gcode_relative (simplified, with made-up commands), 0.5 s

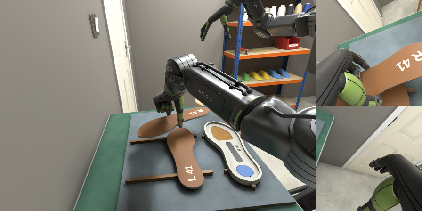R 424 -304 293, 0 0 -100, 100 0 0, 96, tips 15 -12 123, 21 106 124, 4 106 125, -13 107 122, -28 104 102. L 542 126 87, -4 -5 -100, -66 75 -1, 39, tips 15 -9 125, 15 -81 125, 6 -45 63, -10 -43 56, -22 -42 51. Base. Camera 416 656 394, 29 -86 -42, -96 -28 -8

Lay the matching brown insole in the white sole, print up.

T1 G91 G1 X0.0 Y0.3 Z0.1
T2 G91 G1 X-36.9 Y7.3 Z0.7 A-0.6 B0.5 C-20.2 S23.8
